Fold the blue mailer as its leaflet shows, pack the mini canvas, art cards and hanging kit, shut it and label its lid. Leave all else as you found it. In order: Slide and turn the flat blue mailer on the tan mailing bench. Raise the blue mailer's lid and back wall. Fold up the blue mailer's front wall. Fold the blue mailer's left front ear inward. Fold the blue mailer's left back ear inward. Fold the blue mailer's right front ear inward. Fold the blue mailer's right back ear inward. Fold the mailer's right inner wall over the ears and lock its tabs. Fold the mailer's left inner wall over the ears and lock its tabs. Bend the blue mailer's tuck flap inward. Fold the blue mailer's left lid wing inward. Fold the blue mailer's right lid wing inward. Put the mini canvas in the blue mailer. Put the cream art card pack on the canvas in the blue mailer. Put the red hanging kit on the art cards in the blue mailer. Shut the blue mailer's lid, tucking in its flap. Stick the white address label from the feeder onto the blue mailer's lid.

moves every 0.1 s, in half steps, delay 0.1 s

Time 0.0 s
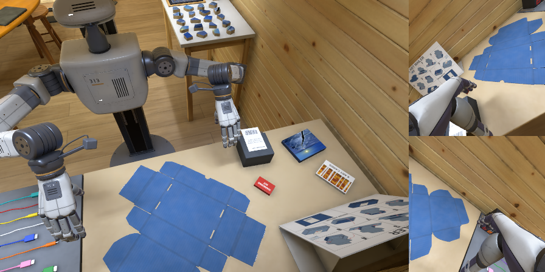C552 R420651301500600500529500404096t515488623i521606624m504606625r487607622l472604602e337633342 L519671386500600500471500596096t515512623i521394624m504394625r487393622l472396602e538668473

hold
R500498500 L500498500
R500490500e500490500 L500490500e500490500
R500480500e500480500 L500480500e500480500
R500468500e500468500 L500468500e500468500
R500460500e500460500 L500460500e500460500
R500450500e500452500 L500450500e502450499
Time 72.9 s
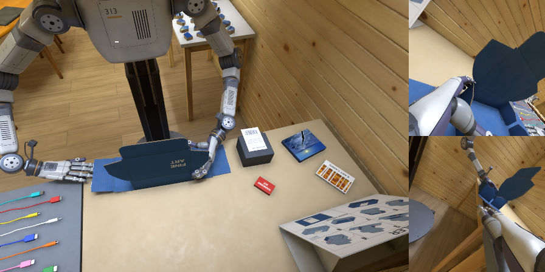C552 R373716361531595504595469511030t555604574i526644597m504653602r483642601l460623585e315634417 L487691368406517471469495595096t527522617i521382616m504382619r487381615l472390598e532656482

R543442506513500489500r499503496
R538428502517500485500 Lt488501500
R546428503519500484500
R557434499515498486500
R566440499511496486500m500501499r500503496e507500481 Lr500499500
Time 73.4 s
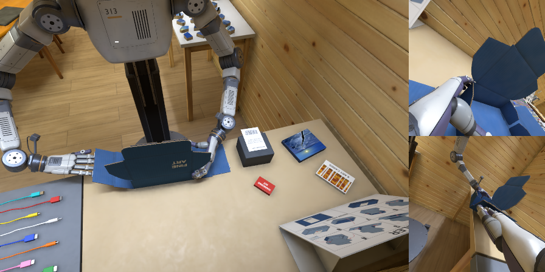C552 R385701363539591515591459506029t555604574i526644597m504653603r482642601l460623585e314632416 L487692368406518471469495595096t526523616i521381616m504382619r487382615l472390598e533656482

R570452498503496488500
R569462496497496490500
R566472495493496490500 Lr500501500
R560478491491496491500m500502498
R539488494493496495500
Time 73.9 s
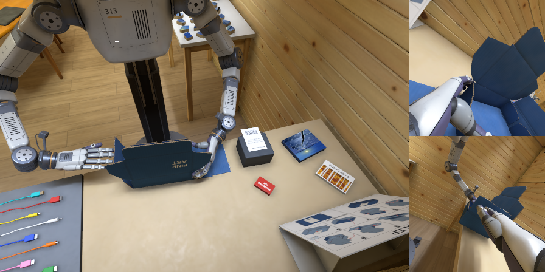C552 R402691362547587516587451510029t555604574i526644597m504653602r483642601l460623585e317634412 L487692368406517471470495595096t526523616i521381616m504383619r487382615l472390598e532656482

R516496497
hold
R500500500
hold
Rt504498501i500498502m500499501r500502498
Rt519481512i498490510m500494506
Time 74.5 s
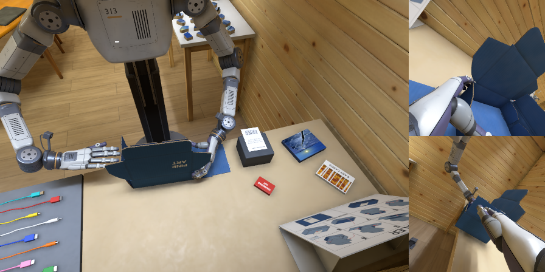C552 R405690362548586515586450512030t555604574i526644597m504654601r483642601l460623585e319636411 L487692368406517471470495595096t526523616i521381616m504383619r487382615l472390598e532656482

Rt521452530i497479518m500479516r501495504l502497504
Rt499425544i496473521m500470518r503479516l505493508
Rt456412538i497475516m500469515r504473517l509487513
Rt442431520i498482510m500479508r503474513l509486512 L499508503
Rt460460503m500482504r502483507
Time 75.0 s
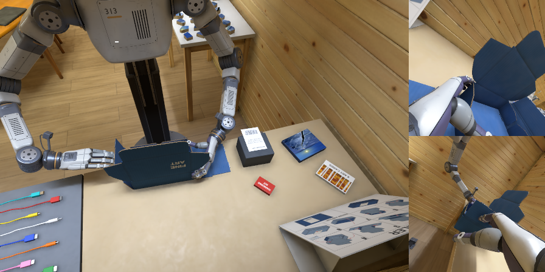C552 R405690362548586515586450512085t548515625i522612622m504618623r486619617l467613596e319636411 L486692368406517471469495595096t526523616i521382616m504383619r487382615l472390598e532656482

Rt484482497m500486502l503494504
Rt492493498m500490501
Rt494497499
hold
Rt498502500i499497501m500498499r500498500l500498501
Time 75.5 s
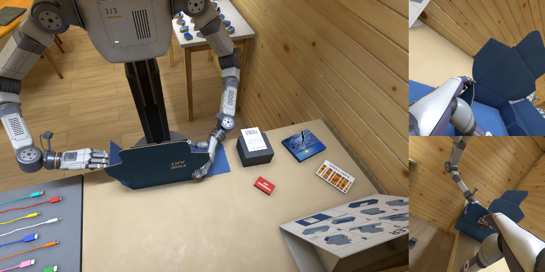C552 R405690362548586515586450512096t516488623i521606624m504601626r487607622l472604602e319636411 L486692368406517471469495595096t526523616i521382616m504383619r487382615l472390598e532656482

R518494500499500494500t499504501i500495501m500499499r500495500l500497502
R538486502499500485500t500504501l500497502
R555482500499500479500t500503501m500502500
R559480498498498477500r500499500
R559480498497498475500
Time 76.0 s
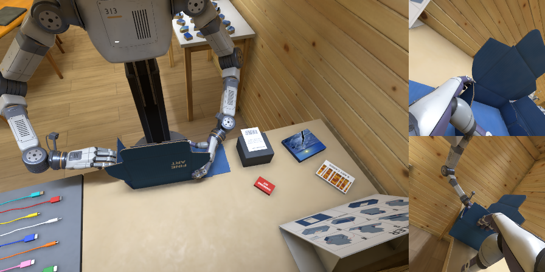C552 R413687362557581515580441513092t515492624i522599625m504600625r488602622l472601604e322640412 L487692368406517471469495595096t526523616i521381616m504383619r487382615l472390598e532656482

R557482499500500476500t500502500i499499500m500498500r500499500l500498501
R555490503500500482500t500506501i499497501m500498500r500497500e532528498
R552502506t500518502i499491501m500495500r500494500l500496502e526520494
R548512508499500498500t501529501i500485501m500493500e524518495
R544520508t502537497i500481500m500491500r500494500l500495502e525518497
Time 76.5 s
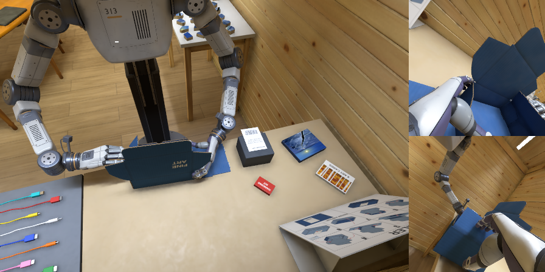C552 R427684362568572515571431514073t515505626i521591627m504595625r488597622l472598606e331648411 L487692368406518471469495595096t526523616i521381616m504383619r487382615l472390598e532656482

R535524508t501524496i500488499m500492500
R530526508t501517494i500489498m500491499
R525524506497500508500t500505497i500494499 Lr500499500
R525522506496500520500t500494500i500497499m500494500r500493500l501495502
R523520507497500526500t500475503i500508500m500504501r500496500l501497501
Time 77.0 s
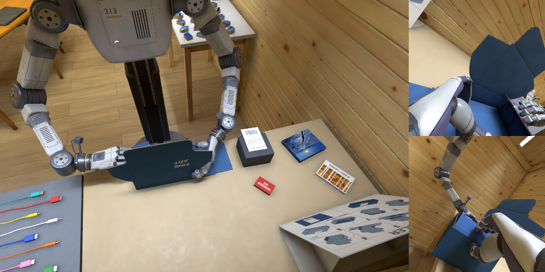C552 R434688363566574513573433515031t515534621i521577626m504582624r488592622l472593607e335651410 L487692369406518471469495595096t526524616i521381616m504384619r487382615l472390598e532656482

R518518505498500528500t500483503i500502500m499498501r500489500l500494502 Lr500501500
R512518503499500529500t500479501i500509500m500504500r500499500l500498500
R506514499498500532500t500493500i500504500m500499500r500498500l500497500
R506516499498498532500t500497500i500504500m500501500
R505516497500498533500t500503500i501500500m500500501r500498500l500498500
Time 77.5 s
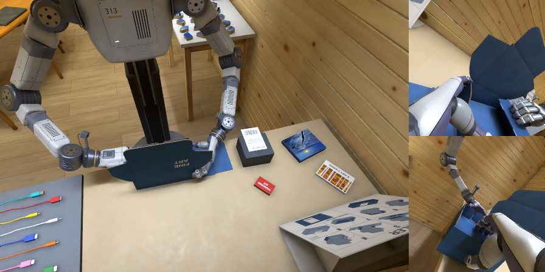C552 R436692364546588512586452516062t515508624i521585626m504585625r488585622l473587609e334647404 L487692369406517471469495595096t526524616i521381616m504384619r487383615l472390598e532656482

R503518496500500533500t500506500i500498500m500498500r500496500l500496500
R501516497499500531500t500507500i500496500
R501516497499500525500t500507500i500496500m500497500r500499500l500497500
R498512496501498520500t500506500i500496500m500497500r500499500l500497500
R498510496502498514500t500505499i500495500m500496500l500496500
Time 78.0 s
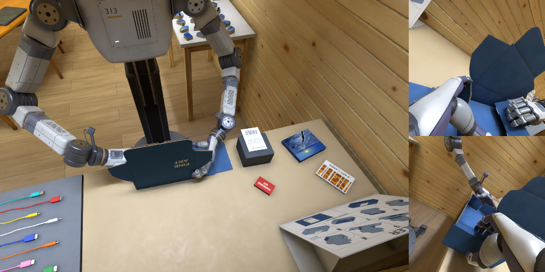C552 R436695364524596511595474517051t515517625i521582625m504583625r488582622l473582609e336644396 L487692369406517470469495595096t526524616i521381616m504384619r487383615l472390598e532656482

R498510496502500513500t500504499i500495500m500495500l500496500
R496510497502500513500t500504500i500495500m500495500l500496500
R496508497500500513500t500503500i500496500m500496500r500499500l500497500
R496508497500498513500t500503500i500496500m500496500l500497500
R498508496500498513500t500503499i500495499m500496500l500497500
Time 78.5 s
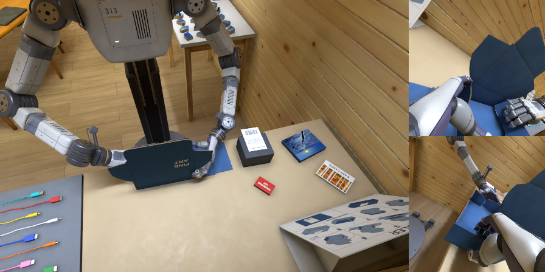C552 R436697364514598512597484518039t516523624i521577626m504578625r488581622l472576609e338644393 L487692369406517470469495595096t526524616i521381616m504384619r487383615l472390598e532656482

R496508497501498511500t500503499m500496500r500499500l500497500
R496506497501500506500t500503500i500496500m500496500l500497500
R496504497502500504500t500503500r500499500
R496504497503500505500t500504500i500496500m500497500r500499500l500498500
Rt500506499i500495499m500496499r500498500l500497500
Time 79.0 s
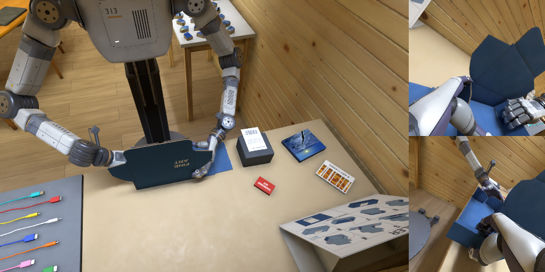C552 R435698363507599513598491519030t516527623i521572625m504574625r488580622l472572609e339643391 L487692369406517470469495595096t526524616i521381616m504384619r487383615l472390598e532656482

R497504499501500506500t500507499i500494499m500495500
R496504497t500506498i499494499m500495499r500498500l500497500
R496504497501498506500t500506498i499494499m500495499r500498500
R496502497t500506498i500494499m500496499l500497500
R496502497502500504500t500506499i500494499m500496500r500497499
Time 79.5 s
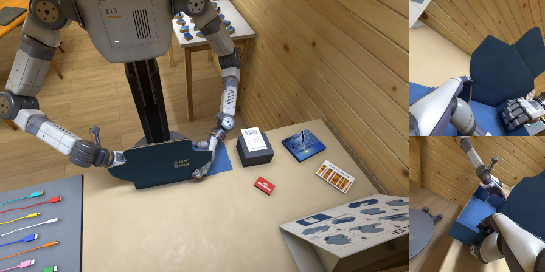C552 R434698363502599514598495519016t516536621i521567624m504568624r488577622l472568609e340643390 L487692369406517471469495595096t526524616i521381616m504384619r487383615l472390598e532656482

R496502497502500504500t501506499i500494499
R496502497502500504500t501507498i500493498m500496499r500498500l500498500
R496500495503500501500t501508497i500493498m500496499r500498500l500497500
R493500495505500496500t500508497i500493498m500496499
R493500495t500508497i499493498m500496499r500498500
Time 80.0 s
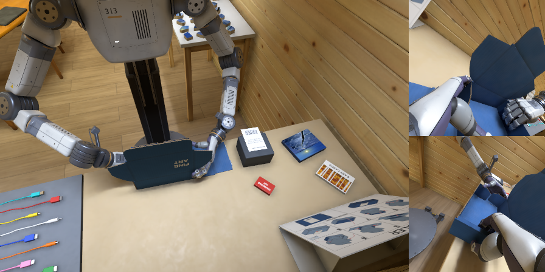C552 R433698363500599515598497519006t517541620i521562624m504563624r488573621l472564609e340643389 L487692369406517471469495595096t526524616i521381616m504384619r487383615l472390598e532656482

R494500496t500508497i499492498r500498500l501498500
R494500496501502497500t500509497i499491498m500495499r500498500
R494500496t501510496i500490497r500498500 Lr500499500
R494500496t501512495i500488496m500494498r500498500l500497499
Rt501513495m500493498r500497500
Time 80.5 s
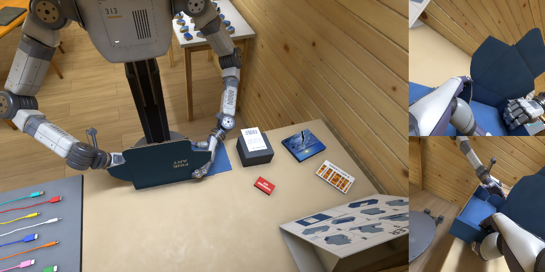C552 R432698363503599517598493519005t516542621i521562624m504563624r488570621l472564610e339643390 L486692369406517471469495595096t526524616i521381616m504384619r487382615l472390598e532656482

Rt501514494i499487496
Rt501516493m500493497r500497500
Rt502517492i499486495m501492497r500497500 Lr500501500
Rt502518492i500485495m501491497
Rt502519491i500484494r500497499
Rt502520490i500483493m500490496r500497499 Lr500499500
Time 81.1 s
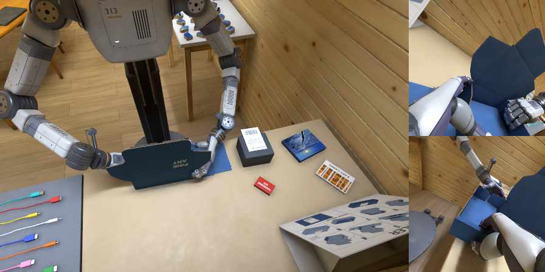C552 R432698363503599517598493519004t516543621i521561625m504562625r488565621l472564609e339642390 L486692369406517471470495595096t526524616i522382616m504384619r487383615l472390598e532656482

Rt502522489i499482493
hold
Rt502524488i498481493m501489496r500498500 Lr500501500
Rt503525487i499481492l501497500
Rt503526486i499480491m500488495
Lr500499500
Ri499480492r500497499l500496499 L499504498500502500500
L497490495513504505500
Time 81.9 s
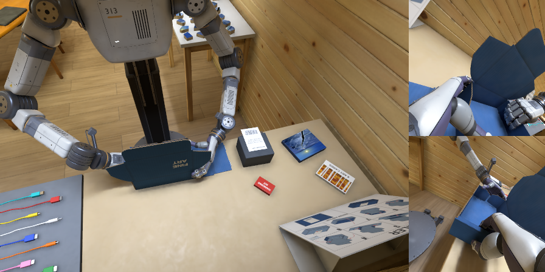C552 R432698363503598517598493519003t516543621i519560625m503561625r488563621l472563610e339642390 L486692369406517471470495595096t526524616i522381616m504384619r487382615l472390598e532656482

L498470492524506508500r500501500
L502444490526504508500
L506436495520502506500t499506497i500496497m500493495r500495496l500494495
L506458499511500504500m500493495r501494495
L514482502i500496497l500495495
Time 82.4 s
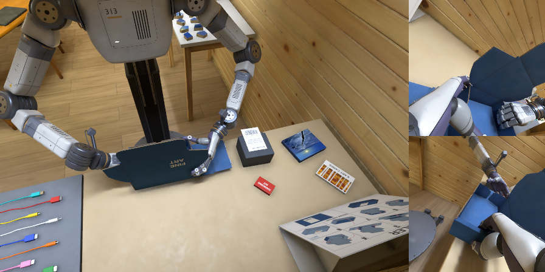C552 R431698362503599517598494519003t515542622i520560625m503561625r488562620l472562609e339642390 L487682368404517477473476593096t516527615i521380615m504380617r487379612l472387596e548645477

L548490508m500499499r500499499l499495495e514484515
L582486518e518474529
L597482527499502498500r500501501l499496496e520468537
L582482536496506497500e519468535
L550480545493516490500i500501501e520466528
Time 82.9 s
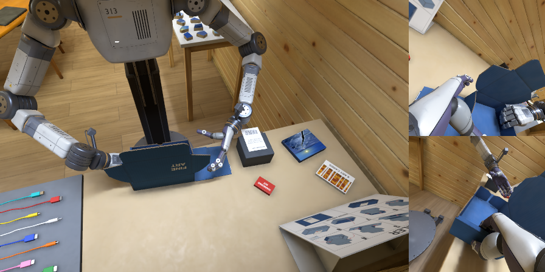C552 R431698362503599517598494519003t516542622i520560625m503560625r488562620l472561609e339642390 L503678372404518477474476593096t516529613i521377613m504377614r488377611l472383592e553638481

L522478551490524485500e521464525
L505474557490530483500e522460523
L500474560488532484500e523458520
L500474560487532482500e523456520
L501472557487530482500
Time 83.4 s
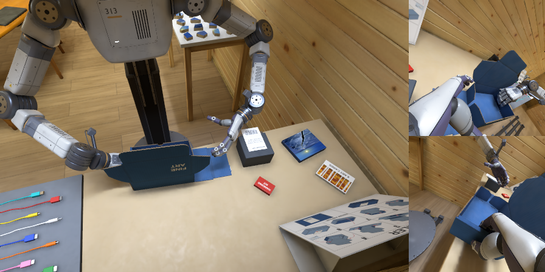C552 R431698362503599517598494519003t516542622i520560625m503560625r488561620l472561609e339642390 L507672386404529497492487599096t516529613i521378614m504377614r488377611l472383592e559629487

L501472557490530483500
L502474550490528485500
L501486530
L501494511498506496500
hold
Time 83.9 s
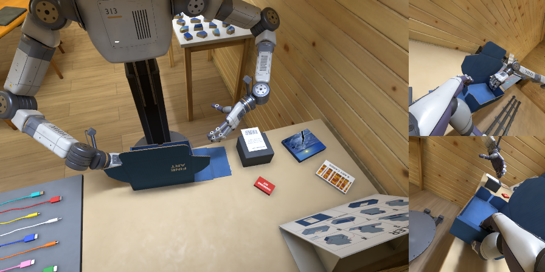C552 R431698362503599517598494519003t516542622i520560625m503560625r488561620l472561609e339642390 L507667398409540512511494599096t516529613i521378614m504377614r488377611l472383592e564618491

hold
hold
Rt502527485m502489495r500500501l500499500 Lt508494503i500498499m500499500
Lt538471507i502492495m500493500r499497499
Lt560441497i504487491m500486498r498492497l497498498
Rr500496499 Lt554415477i504488491m501476490r496484491l493496496
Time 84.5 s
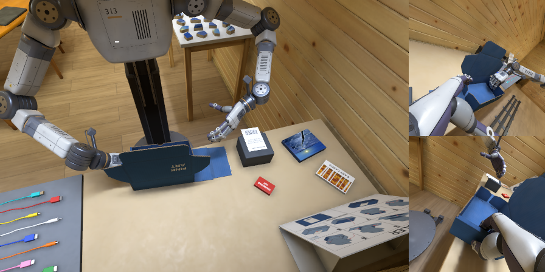C552 R431698362503599517598494519003t516542622i520560625m505560625r488562621l472561609e339642390 L507667398410541513511494599096t541513620i522372610m504372614r487375610l472383592e564618491

Lt517406460i503491492m501479489r496484489l490495494
Lt484425462i502492492r497490493l492496495
Lt475459480i501494494m500496497l495497496
Lt482485495m500498499r499497498
Lt488494499
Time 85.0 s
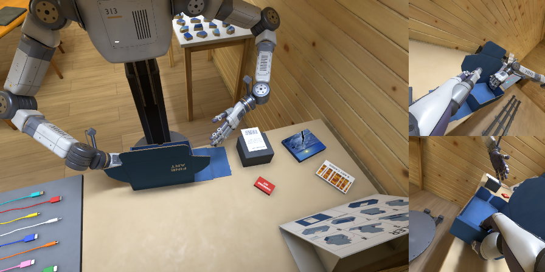C552 R431698362503599517598494519003t516542622i520560625m505560625r488561621l472561609e339642390 L507667398410541513511494599033t565401575i526358598m505347603r483357599l462380589e564618491

R501502497 L473498504502508504500t493496500l499498497
R503502492 L439492511502516508500m500499499r500499498l499498497
R504502489 L412488515503524510500t498499500m500499498
R503502488 L406488516504526509500
R502502490 L405492510505526511500t500500499r500499498
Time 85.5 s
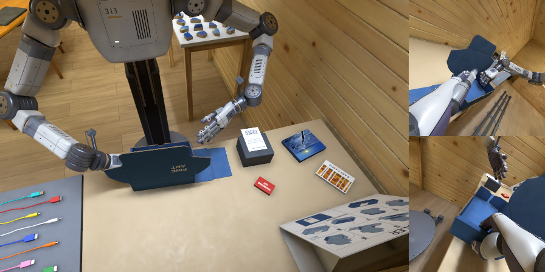C552 R432698361503599517598494519003t516542622i520560625m505560625r488560621l472561609e340642389 L495666401410536524523494597029t556396575i527357597m505346602r482356599l461380589e563622489

L407494505505524511500t501500500m500499498r500498497e481548456
L404498493504526513500t500500499m500499498
L407502482505528515500t499500500m500498497r500497497
L407506471508528516500t499500500
L408506466507528514500m500497496r500497497
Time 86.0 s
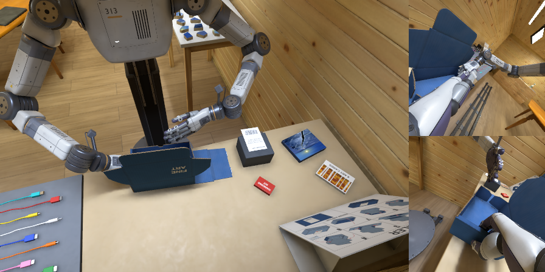C552 R432698360503599517598494519003t516542622i520560625m505560625r488560621l472561609e340642389 L472664401414524546546493589028t555396574i527357597m505349606r483356599l461380589e556636476

L408508464507528514500r500498497
L408510464508528516500
L407512463508528516500
L409512462507526514500r500499498e422534406
L403518464505520511500r500499498e422528415
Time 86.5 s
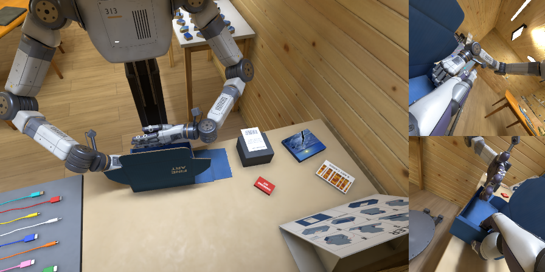C552 R432698360503599517598494519003t516542622i520560625m505560625r488560621l472561609e340642389 L449666393426509567567496574028t555396574i527357597m505349606r483356599l461380589e539652453

L399526469e422524435
L423522479
L463510491
Ri500480491m500489495l501499500
hold
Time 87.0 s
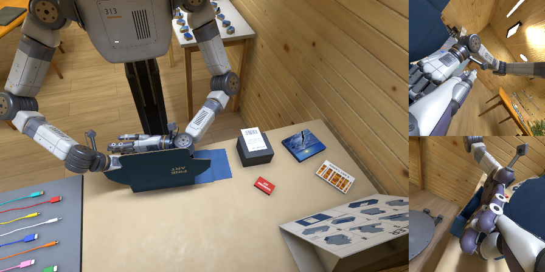C552 R432698360503599517598493519003t516542622i520560625m505560625r488560621l472561609e340642389 L431670387431505572572497569028t555396574i527357597m505349606r483358601l461380588e523657439

hold
hold
L501510497
Rt500521490i501483493m500491496r500499500 L502518499
Rt499516493i501486495m500492497 L500524500500502500500
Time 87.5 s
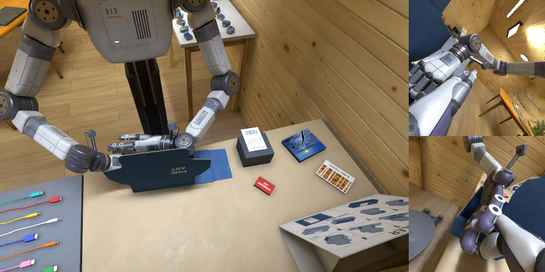C552 R432698360503599517598494519003t516542622i519560625m504560625r488560621l472560609e340642389 L432671387430505572572497570028t555396574i527357597m505349606r483358601l461379588e523657439

Rt498513494i501488495m500493497 L500524500
R500502500t498511495i500489496m500494497r500499500 L500524500
Rt498510497i500491497m500495498 L500524500500500500500
Rt498509497l500501500 L500528500
Rt498508497i499492497m501496498l500499500 L500530500l495498496
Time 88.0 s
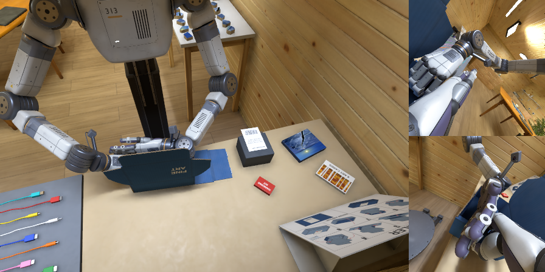C552 R432698360503599516598494519004t515540622i521560625m504560625r487560621l472560609e340642389 L432675387431506572572499569028t555396574i527357597m505349606r483358601l467379588e521658439

Ri499493498 L500528500l492498496
Rr500500501 L502524499l490497496
Ll488497495
Rt498507498m500497499r500498499 Ll487497494
Rr500496499 Ll487498494
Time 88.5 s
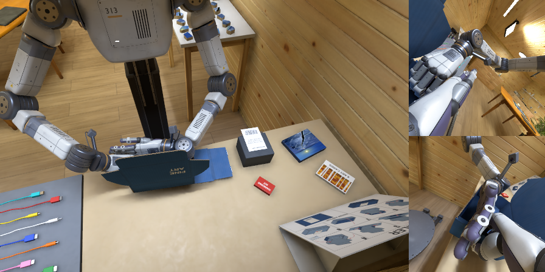C552 R432698360503599516598494519005t515540622i521560625m504560625r487560622l472560609e340642389 L432677388431509572572502569028t555396574i527357597m505349606r483358601l470379588e520658439

Rt499507498r500497499 Ll485498494
Rr500498500 Ll485497493
Rt500509497m500496499 Ll484496492
Ll483498493
Rt501515495i500491497m500495498r501497499l501499500 L505516491l482498493
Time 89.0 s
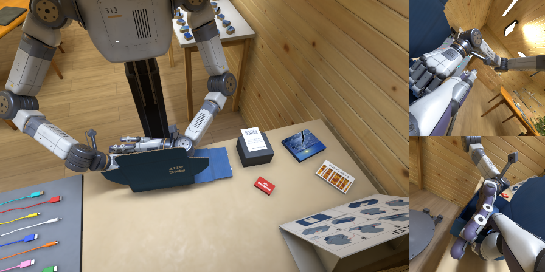C552 R432698361503599516598494519005t514539623i521559625m504559625r487559622l472559609e340642389 L431677389431509572573502569028t555396574i527357597m505349606r483358601l468378584e520658439

Rt503525488i500485494m500492496r501496498l501498500 L505500491l482499494
Rt504527487i499484493r501495498 L506484490l482498494
Ri499483493m501491496l500498499 L506470488l484499495
R499502498502498499500r500496499l500497499 L513462498511498499500l488499495
R495502504500490500500i499482493l500498499 L534460530507490501500l493498495e552488544
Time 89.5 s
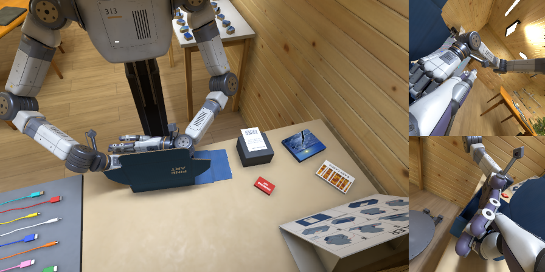C552 R432698360503599517598493519003t515541623i521559625m504559625r488559622l473559609e340643389 L432672388431507572572498569028t555396574i527357597m505349606r483358601l448376578e522658439

R494502512500482500500 L559464558504484500500l507500504
R492502515500478500500 L572470572503482501500l513502508
R493502514500480500500 L576474570502484499500l512502507
Rt502526487i500480492 L578482565505486491500l507501503
L581488559508490485500l503500502
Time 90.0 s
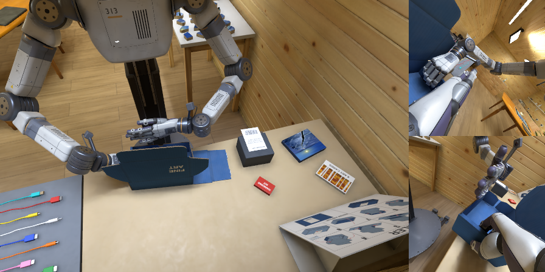C552 R431698363501598517594493533003t516541622i520561626m505558625r488556621l473557608e341642387 L447664402423506563563496578028t555396574i527357597m505349606r483358601l458377583e538653458

R498502501501498502500r500497499 L585492557511492481500
L586494554511492481500
L586496554509492482500
L585496553509492482500e561410557
R500502500 L583498553509492482500e556400553
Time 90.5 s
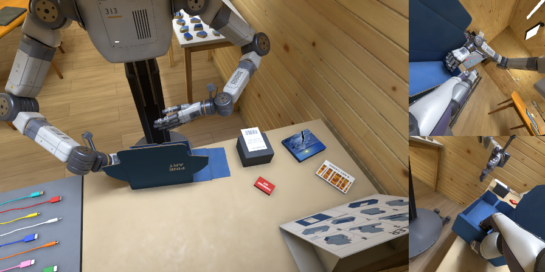C552 R431698363501598518594493534003t517541623i521560626m505558625r487555621l473557608e342642387 L468662415419514557554480582028t555396574i527357597m505349606r483358601l460377585e556636477

L584502551509494482500
L585510548508494485500
L588520545507494488500
L587530538506496490500
L587540534505496493500
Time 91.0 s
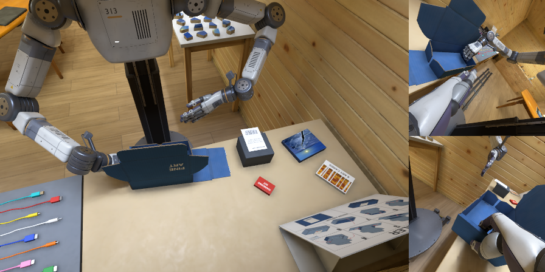C552 R431698363501598518594493534003t517541623i521560626m505558625r487555621l473557608e342642387 L490665427418522553545468583028t555396574i527357597m505349606r483358601l460377585e567612489

L586544532505496493500
L576540530
L546522518503500496500
L516508506
hold
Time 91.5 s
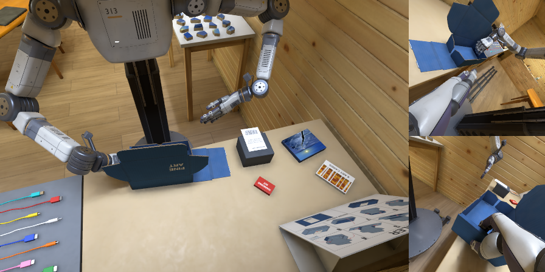C552 R431698363500598518594493534003t517541623i521560626m505558625r487555621l473557608e342642387 L506673434418523552542463583028t555396574i527357597m505349606r483357601l460377585e569603491

hold
R498502501500484500500
R495502504500472500500t500526486i498480491m500493497
R495502504500476500500
hold
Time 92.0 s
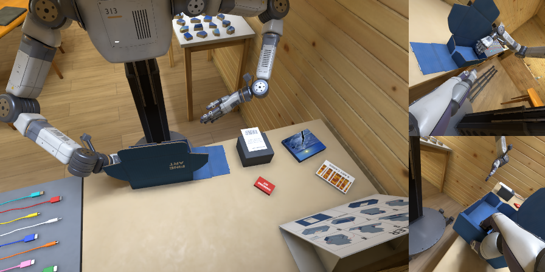C552 R430698363499598518590493544003t517542622i519561626m504558625r487554621l473557608e343642386 L506673434418524552542463583028t555396574i527357597m505349606r483357601l460377585e569603491

R498502501500496500500i502478491
hold
hold
Rt498526487i496481492
hold
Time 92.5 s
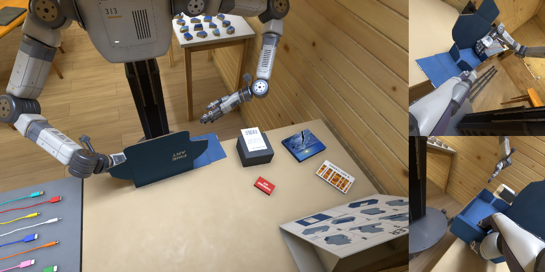C552 R430698363499598517588493546003t518540623i525559625m505558625r487556621l473557608e344642385 L506673434418524552542463583028t555396574i527357597m505349606r483357601l460377585e569603491

Rt498518492i496488495m500496498r501498499 L496510506500496500500
Rt500504498i500497499m500499499r500499500 L482538528500488500500
R502502499t501498500i503501500m500501500r500501500l500502500 L474570543501482502500
R504504500502504504500t501496500i502503500m500503500r500503500l500504500 L480592536503484510500
R507504501503506505500t500499500i502501500m500501500r500502500l500502500 L491604518503486516500
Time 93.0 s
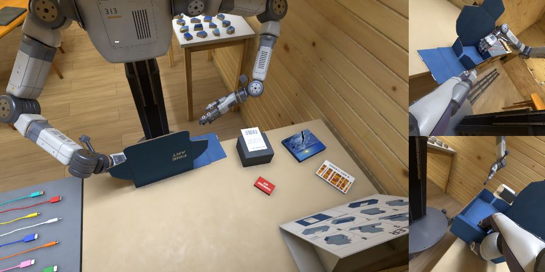C552 R430698363498598518588493547007t518538623i525561626m505559625r487557622l473558608e344642385 L503682439414522545535463586028t555396574i527357597m505349606r483357601l460377585e568605493

R507504501503506505500t500498500i501503500m500503500r500503500l500503500 L498606505505490520500e449616500
R506504499503506505500t499489501i500509500m500509500r500510500l500510501 L499610503507490519500
R506504499503506505500t498485501i498508500r500510500l500511501 L500608500507490519500
R507504501503506505500t498488501i497506500m500507500r500509500l500510500 L502600495506492517500
R507504501503506505500t498492501i497504500m500506501r500507500l500507500 L508576479503494512500
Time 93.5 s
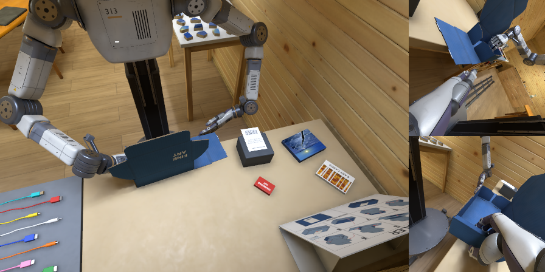C552 R431699364494598520591497542029t516525624i525570626m504569625r487568622l473570609e346643384 L502708440407505537533464587028t555396574i527357597m505349605r483357600l460377585e555632493

R507504501503506505500t499494501i497506500m500507501r500508500l500508500 L516548459501496506500
R506504499503506505500 L521522446
R504506500503506505500t500497500 L522496448
R503510501 L513458467
R501514502 L503428488e543450524
